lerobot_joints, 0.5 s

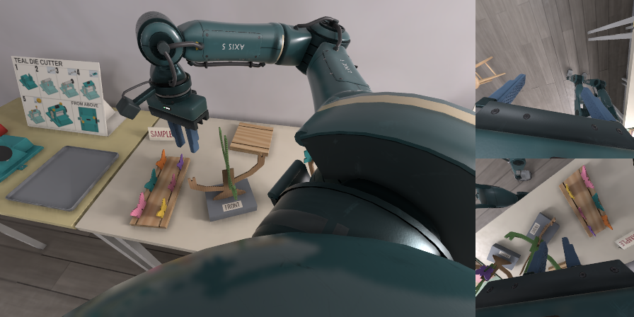R joints 97 61 -85 122 -81 98 -39, 373 -236 264, 0 0 -100, 98 20 0, 30. L joints -1 118 11 94 119 -97 8, 368 475 393, 0 0 -100, 0 -100 0, 110. Torso joints 430. Base. Head -51 47. Camera 80 -62 558, 43 -53 -73, -77 -63 0
{"right_j1.pos": 97.2, "right_j2.pos": 60.7, "right_j3.pos": -84.8, "right_j4.pos": 122.2, "right_j5.pos": -80.6, "right_j6.pos": 97.8, "right_j7.pos": -39.1, "right_grip.pos": 27, "left_j1.pos": -0.8, "left_j2.pos": 118.3, "left_j3.pos": 10.7, "left_j4.pos": 93.5, "left_j5.pos": 119.1, "left_j6.pos": -96.9, "left_j7.pos": 8.3, "left_grip.pos": 100, "t1.pos": 429.9, "forward.pos": 0.0, "left.pos": 0.0, "turn_left.pos": 0.0, "pan.pos": -50.6, "tilt.pos": 47.0}

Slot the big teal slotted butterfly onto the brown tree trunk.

{"right_j1.pos": 92.0, "right_j2.pos": 53.8, "right_j3.pos": -88.3, "right_j4.pos": 116.8, "right_j5.pos": -87.2, "right_j6.pos": 92.3, "right_j7.pos": -17.6, "right_grip.pos": 27, "left_j1.pos": -0.8, "left_j2.pos": 118.3, "left_j3.pos": 10.7, "left_j4.pos": 93.5, "left_j5.pos": 119.1, "left_j6.pos": -96.9, "left_j7.pos": 8.3, "left_grip.pos": 100, "t1.pos": 429.9, "forward.pos": -0.1, "left.pos": 0.1, "turn_left.pos": 0.0, "pan.pos": -50.5, "tilt.pos": 47.0}
